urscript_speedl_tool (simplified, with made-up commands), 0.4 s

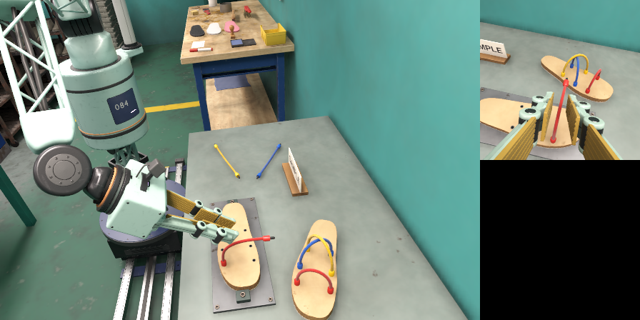R -81 531 481, 74 66 15, 20 1 -98, 24. Base. Camera 1465, -5 59 81, 100 9 0

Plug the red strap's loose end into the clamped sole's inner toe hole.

speedl(in_tool([0.006, 0.013, 0.148, -0.21, 0.32, 0.14]), a=5)
rq_move(220)
set_base([0.000, 0.000, 0.000])
